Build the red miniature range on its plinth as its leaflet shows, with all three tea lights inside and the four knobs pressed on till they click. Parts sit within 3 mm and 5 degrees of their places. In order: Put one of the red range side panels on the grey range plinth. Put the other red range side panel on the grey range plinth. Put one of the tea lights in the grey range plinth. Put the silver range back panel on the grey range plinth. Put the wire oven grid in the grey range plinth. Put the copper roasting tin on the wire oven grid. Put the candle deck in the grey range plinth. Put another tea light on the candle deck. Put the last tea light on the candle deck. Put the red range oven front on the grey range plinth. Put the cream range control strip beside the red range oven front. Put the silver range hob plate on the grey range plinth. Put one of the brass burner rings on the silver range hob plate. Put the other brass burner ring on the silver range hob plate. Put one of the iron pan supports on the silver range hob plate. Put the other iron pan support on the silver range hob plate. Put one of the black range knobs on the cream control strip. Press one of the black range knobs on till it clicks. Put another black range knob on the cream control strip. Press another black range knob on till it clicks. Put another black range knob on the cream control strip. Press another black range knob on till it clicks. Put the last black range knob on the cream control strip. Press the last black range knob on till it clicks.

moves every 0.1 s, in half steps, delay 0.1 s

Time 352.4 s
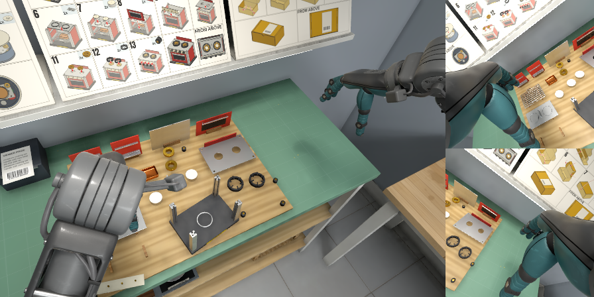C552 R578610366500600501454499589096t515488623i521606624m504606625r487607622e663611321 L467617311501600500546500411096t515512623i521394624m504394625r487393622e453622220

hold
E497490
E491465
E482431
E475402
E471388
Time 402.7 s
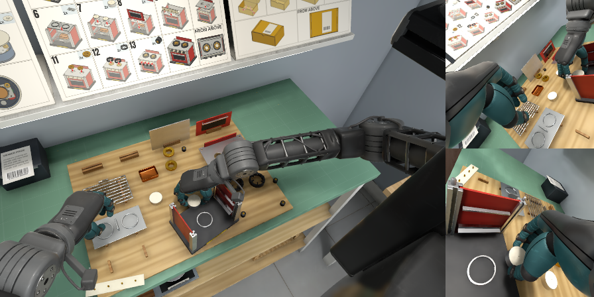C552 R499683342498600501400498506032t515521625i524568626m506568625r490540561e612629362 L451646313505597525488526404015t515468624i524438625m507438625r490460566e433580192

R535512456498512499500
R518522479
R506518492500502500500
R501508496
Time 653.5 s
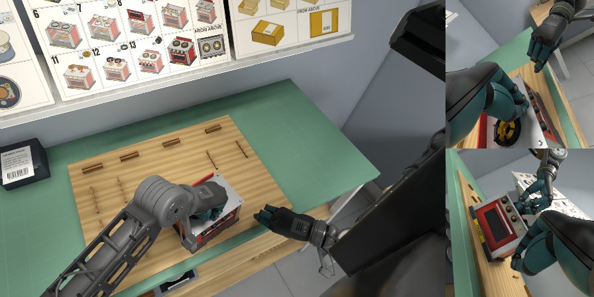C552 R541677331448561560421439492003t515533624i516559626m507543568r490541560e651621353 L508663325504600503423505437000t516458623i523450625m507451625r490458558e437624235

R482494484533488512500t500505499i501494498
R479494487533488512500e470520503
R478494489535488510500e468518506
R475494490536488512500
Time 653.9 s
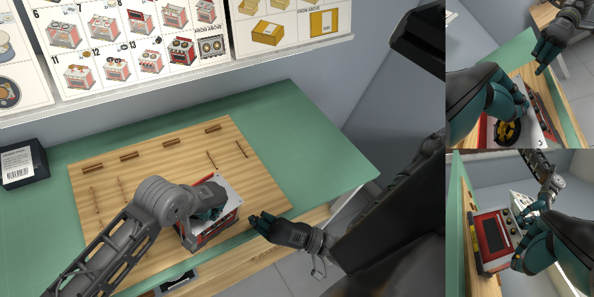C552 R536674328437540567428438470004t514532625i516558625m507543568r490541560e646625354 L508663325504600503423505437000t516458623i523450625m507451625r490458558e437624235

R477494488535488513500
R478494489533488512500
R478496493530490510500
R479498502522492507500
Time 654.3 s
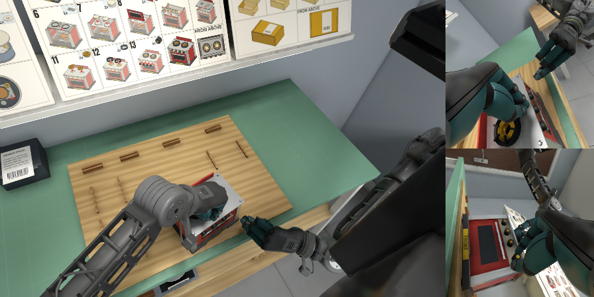C552 R530672326429517569436442449004t514532625i516558625m507543568r490541560e640629354 L508663325504600503423505437000t516458623i523450625m507451625r490458558e437624235

R481498513514494505500
R487498515
R494500508
R502500501501500498500
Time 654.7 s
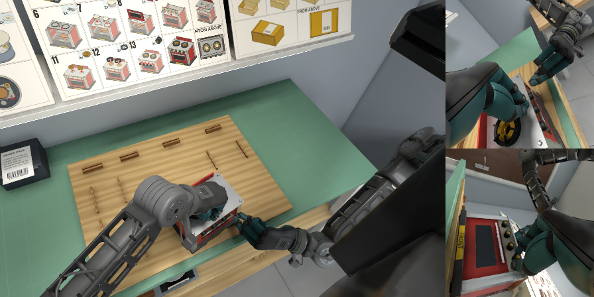C552 R526671328427509567440445442004t514532625i516558625m507543568r490541560e638629355 L508663325504600503423505437000t516458623i523450625m507451625r490458558e437624235

hold
hold
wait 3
R502498501497500500500t502507499
R499496502
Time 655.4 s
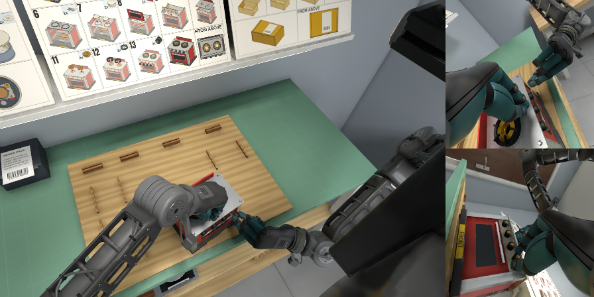C552 R526671328427509567440445442004t514532625i516558625m507543568r490541560e638629356 L508663325504600503423505437000t516458623i523450625m507451625r490458558e437624235

hold
R502500501498502499500
hold
hold
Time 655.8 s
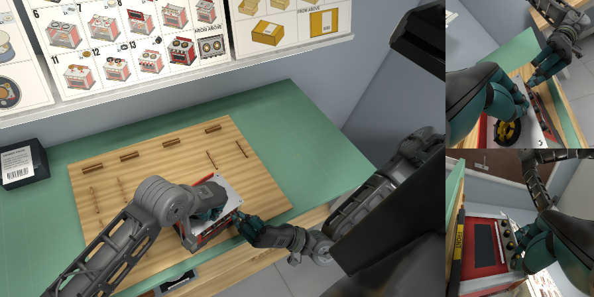C552 R525671328427510568439444443003t515532625i516558625m507543568r490541560e638629356 L508663325504600503423505437000t516458623i523450625m507451625r490458558e437624235

hold
R502500501501502498500
hold
R500498503501502498500
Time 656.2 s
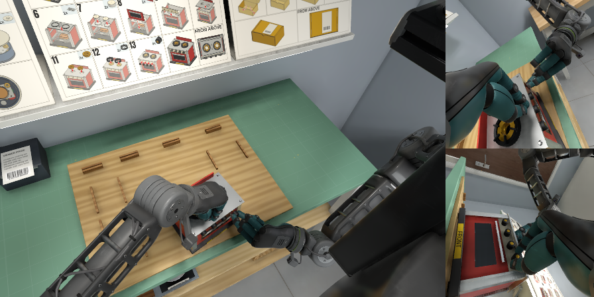C552 R525671329428510569438445444003t515532625i516558625m507543568r490541560e638629355 L508663325504600503423505437000t516458623i523450625m507451625r490458558e437624235

R499500504t500506498
R499502504
R502502504
R503500502
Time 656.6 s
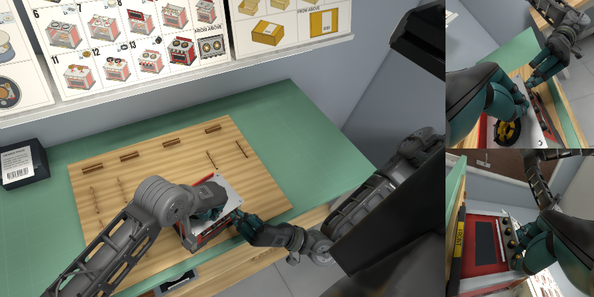C552 R525671329428510569438445444003t515532625i516558625m507543568r490541560e638629355 L508663325504600503423505437000t516458623i523450625m507451625r490458558e437624235

R503498502
R502498501
R500500500
R500500500
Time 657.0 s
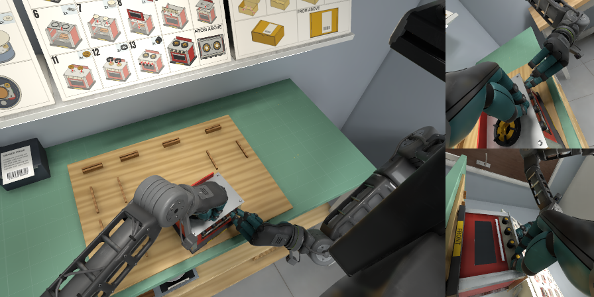C552 R524670330428510569438445444003t515532625i516558625m507543568r490541560e638629356 L508663325504600503423505437000t516458623i523450625m507451625r490458558e437624235

R500502503
R502502504
R502500504
R502500504
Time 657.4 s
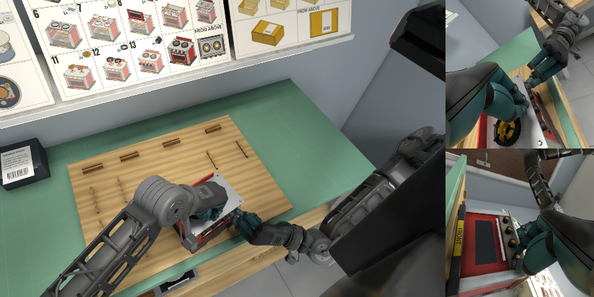C552 R524671330428510569438445444003t515533625i516558625m507543568r490541560e637629356 L508663325504600503423505437000t516458623i523450625m507451625r490458558e437624235

hold
hold
hold
Rt500503499i501497499
Rt500499500i500499500
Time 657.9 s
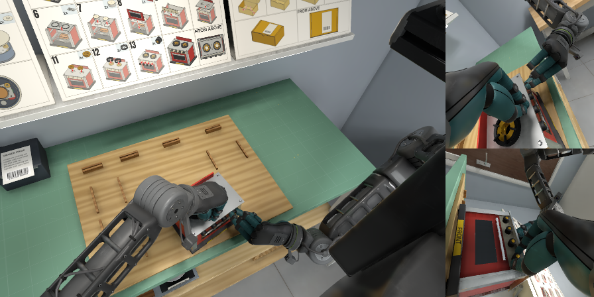C552 R524671330428510569438445444003t515533625i516559626m507543568r490541560e637629356 L508663325504600503423505437000t516458623i523450625m507451625r490458558e437624235

Rt500498500i500502500
Rt500495500i499504500
hold
hold
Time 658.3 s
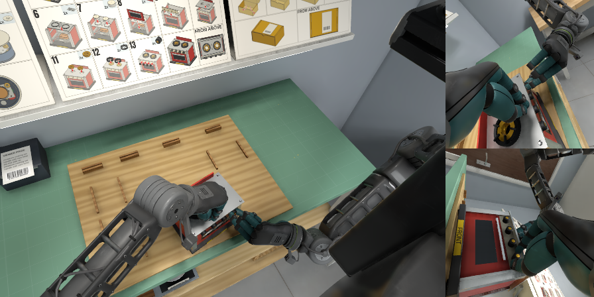C552 R524671330428511569438445444005t516532624i516560625m507543568r490541560e637629356 L508663325504600503423505437000t516458623i523450625m507451625r490458558e437624235

Rt499495501i499504500
Rt499495501
R502502501t499494501i499505500
R502506501t499493501i499505501
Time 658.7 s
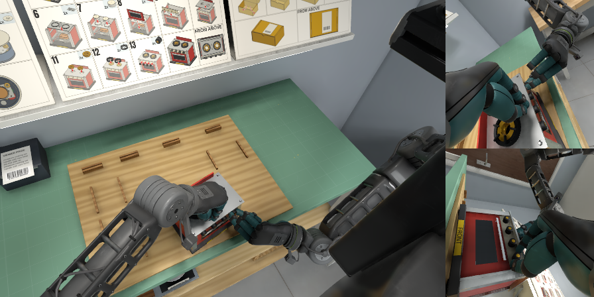C552 R524671330428511569438445444006t516532624i516561625m507543568r490541560e637629356 L508663325504600503423505437000t516458623i523450625m507451625r490458558e437624235

R500506500t499493501
R502504501t499493501
R507502498t499493501
R513502489t499493501
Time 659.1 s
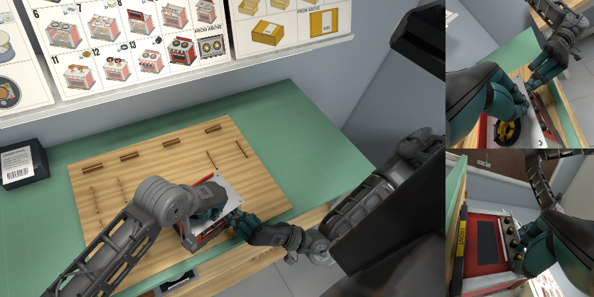C552 R524671330428510569438445444009t516530624i515565626m507543568r490541560e637629355 L508663325504600503423505437000t516458623i523450625m507451625r490458558e437624235

R519500481i500499500
R521500478
R513498479503502502500t500504500m500500502r500499503
R501496486510508510500t500506500r500499504
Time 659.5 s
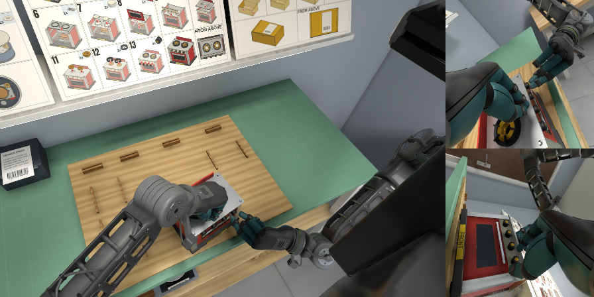C552 R527671327428510569438445444016t515523625i515565626m507543568r490541560e638630354 L508663325504600503423505437000t516458623i523450625m507451625r490458558e437624235

R489492487515510513500m500500502r500499504e469528488
R487490488518512516500m500500502r500500503
R489490495513510512500m500500502
R494496501508504506500i500499500m500500502
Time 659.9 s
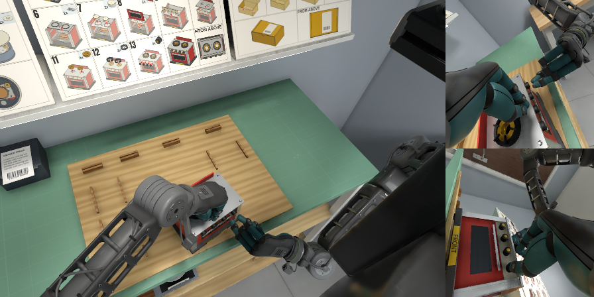C552 R524669325433496575439445443010t515529625i515565626m507543571r490540565e633636351 L508663325504600503423505437000t516458623i523450625m507451625r490458558e437624235

R499500504m499500502
R500502503500500500500m499500502
hold
R503500500m500501501
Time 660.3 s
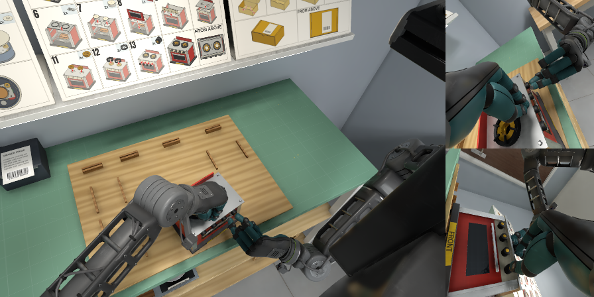C552 R523669325434493575440445442009t515529625i515564626m506543573r490540566e632636351 L508663325504600503423505437000t516458623i524450625m507451625r490458558e437624235

hold
hold
R502498501
R500496503
R497496508
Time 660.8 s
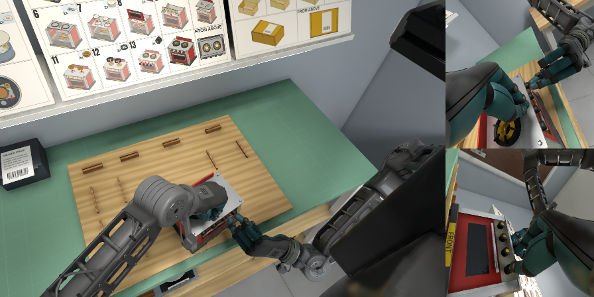C552 R523668325434494575439445442010t515529625i515564626m506544574r490540566e632636351 L508663325504600503423505437000t516458623i524450625m507451625r490458558e437624235

R493496512
R490496517
R486494522
R486494522t500499500
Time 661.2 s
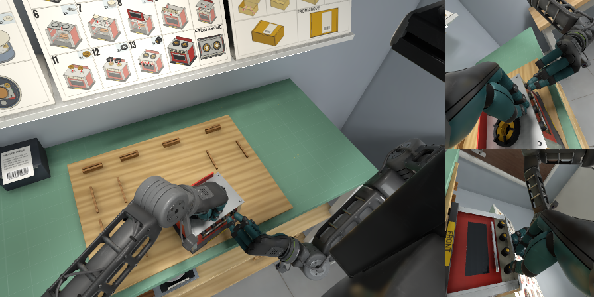C552 R523668326434495575439445443008t515531624i515564626m506544574r490540566e632636352 L508663324504600504423505437000t515458623i523451625m507451625r490458558e437624235

hold
hold
hold
R495496511
R500496503
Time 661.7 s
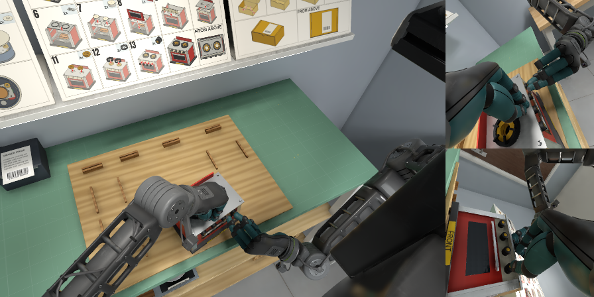C552 R523668326435495575439445443008t515531624i515564626m506544574r490540566e632636352 L508663324504600504423505437000t515458623i523451625m507451625r490458558e437624235

R506498495t500498501
R513502489500498500500
R518508493495494494500
R520512500487490488500t500501500
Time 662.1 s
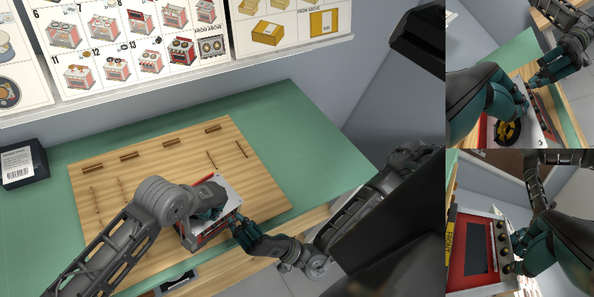C552 R524669325433496574439445443010t515529625i515564626m506544574r490540566e634635351 L508663325504600503423505437000t516457623i523450625m507451625r490458558e437624235

R521514508483488485500
R519514509483490485500
R507510515490494490500
R494504518
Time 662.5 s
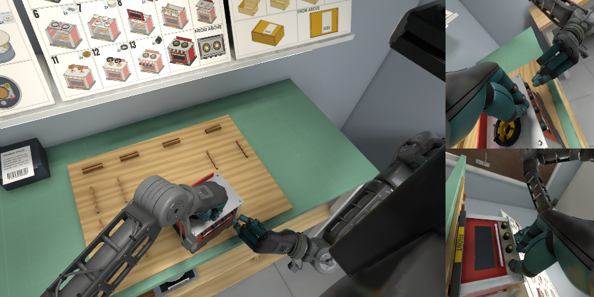C552 R527672327429510569438445444009t515530625i515564626m506544574r490540566e638630354 L508663325504600503423505437000t516458623i523450625m507451625r490458558e437624235

R487500521
R486498519
R493496512
R501494506
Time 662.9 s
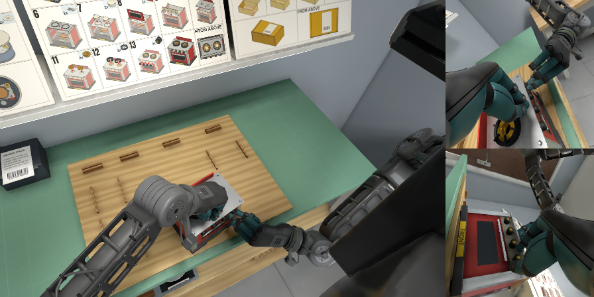C552 R524671330429510569438445444008t516531625i515564626m506544574r490540566e637630355 L508663325504600503423505437000t516457623i523450625m507451625r490458558e437624235

Rt499499500
R503496502500500500500
R503498502
Rt499505500i500495500
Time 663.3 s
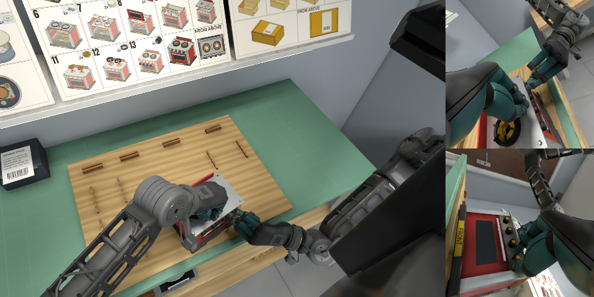C552 R524671330429511569438445444007t516531624i516562625m506544574r490540566e637629355 L508663325504600503423505437000t516457623i523450625m507451625r490458558e437624235

hold
Rt499503500i500495500
Rt500503499
Rt500506498i501494498m500500497r500500498
Rr500500497
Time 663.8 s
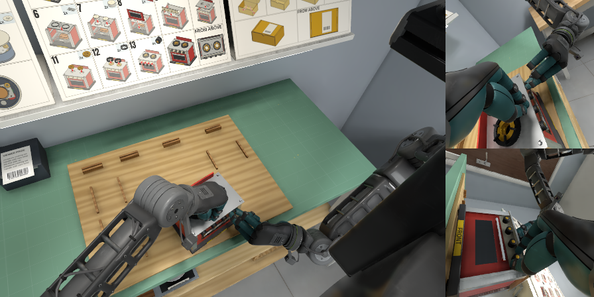C552 R524671330429510569438445444004t516533625i516559626m506544573r490540565e638629355 L508663325504600503423505437000t516457623i523450625m507451625r490458558e437624235

R504500501t500508498i501494498m500500497r500500497
R507500498t500507499m500500497r500500497e496496505
R506500495m500500497r500501498
R505500496
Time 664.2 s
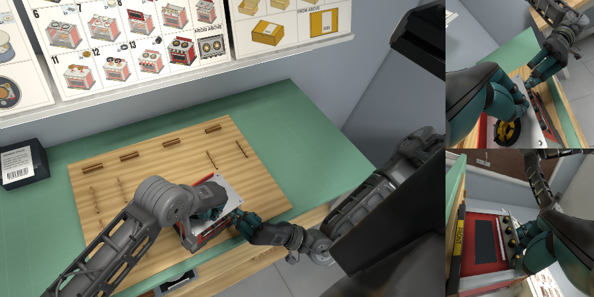C552 R524670330429510569438445444003t516533625i516559626m506544569r490541561e637629356 L508663325504600503423505437000t516458623i523450625m507451625r490458558e437624235

hold
hold
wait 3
R505500496
hold
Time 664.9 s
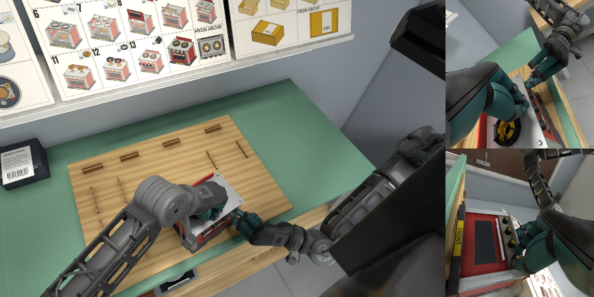C552 R525670330429510569438445444003t516533625i516558626m506544568r490541561e637629356 L508663325504600503423505437000t516458623i523450625m507451625r490458558e437624235

hold
hold
Rt500506498i500497499
Rt500502500i500499500
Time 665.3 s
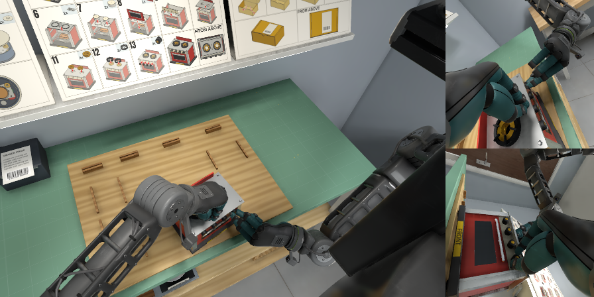C552 R525670330429510569438445444002t516533625i516557625m506544568r490541561e637629356 L508663325504600503423505437000t516458623i523450625m507451625r490458558e437624235

Rt500498500i500502500
Rt500496500i500504500
Rt500495500i499506500
Rt500496499m500500502r500499502
Rt500499499r500499504
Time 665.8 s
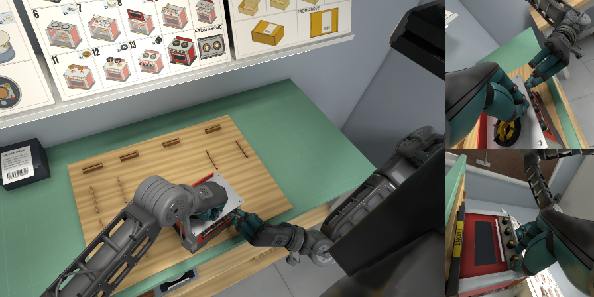C552 R525670329429510569438445444009t515529625i516562625m506544568r490541561e637629356 L508663325504600503423505437000t516458623i523450625m507451625r490458558e437624235

Ri500502500m500500502
Rt500501500m500500502r500500503
Ri499502500m500500502
Ri499502500m500500502
Rm500500502
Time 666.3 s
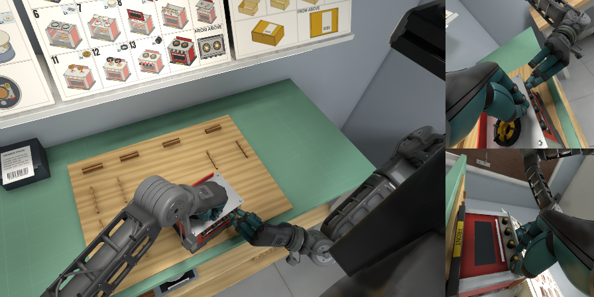C552 R525670330429510569438445444011t516529624i515565625m506544573r490540566e637629356 L508663325504600503423505437000t516458623i523450625m507451625r490458558e437624235

hold
Rm500500502
hold
hold
R502502501
hold
Ri500499500
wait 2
R514500488 L502510497
R527498477t500494500i500506500 L502490497t500495499i500500499m499502499
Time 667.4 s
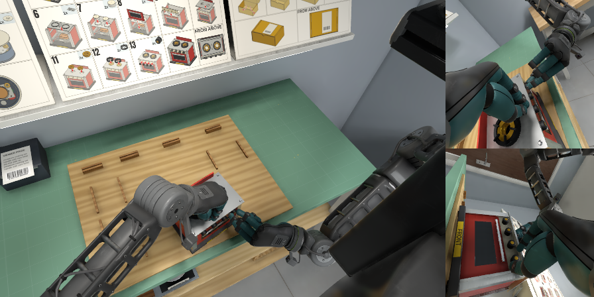C552 R525671329429510569438445444010t515529625i515565625m506544575r490540566e637629356 L508663324504600503423505437000t515457623i524450626m507451625r490458558e437624235

R547492483t500485500i500515500 L501466496t500503500i501494501m500494500r500501501
R559482501 L489448492t500517501i502483501m501479502r500501505
R575476523 L467450478t500527501i501476501m501474502r500503507
R582472533i500502500 L445462460t500523500i500478499m499484499r500501506
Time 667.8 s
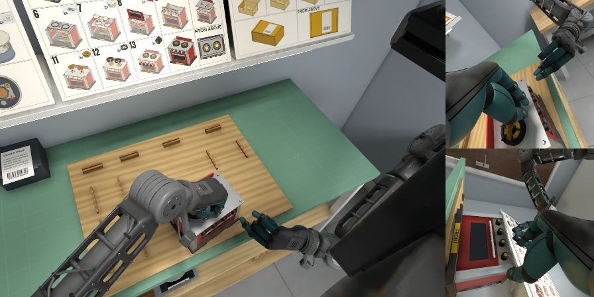C552 R537667329429511569438445444032t515515625i515579625m506544575r490541566e647623355 L505655322504600503423505437024t515473625i525436627m507432627r490459562e435620233

R581472535 L427470444i499486499m499489499r500500504
R575474533 L420472439t500505500i499493499
R557480527 L421474442
R540486519 L427476447500500500500
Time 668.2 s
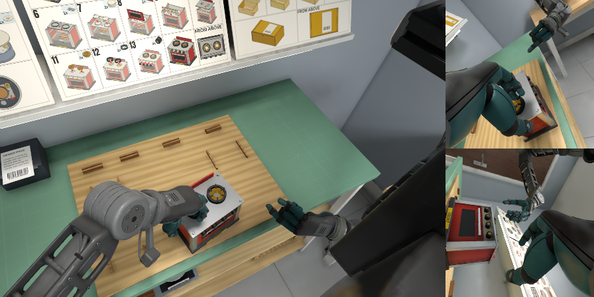C552 R552662335428511569438445444033t515514624i515579625m506544575r490540566e660609354 L490648310504600503423505437049t515486624i524422626m506421626r490459566e430606215

R520492510 L442482458
L460488471
L481494486
hold
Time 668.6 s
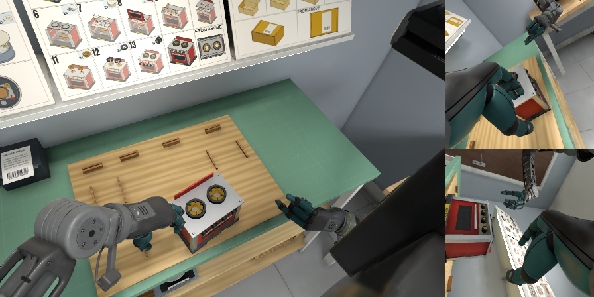C552 R555661336428511569438445444033t515514624i515579625m506544575r490540566e662607353 L482645304504600503423505437050t515486625i524421626m506421626r490459566e430597205

L498500499
hold
R500502500
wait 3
R497500500
hold
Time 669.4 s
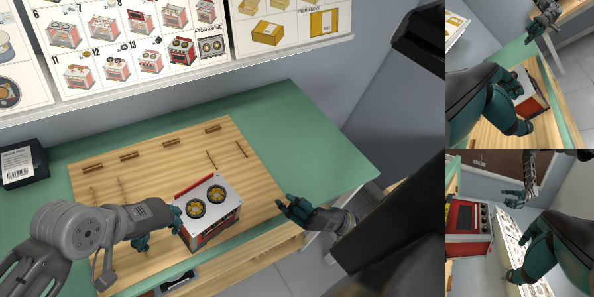C552 R555661336429511569438445444033t515514624i515579625m506544575r490540566e662607353 L481645304504600503423505437050t515486625i524421626m506421626r490459566e430596205

hold
hold
hold
hold
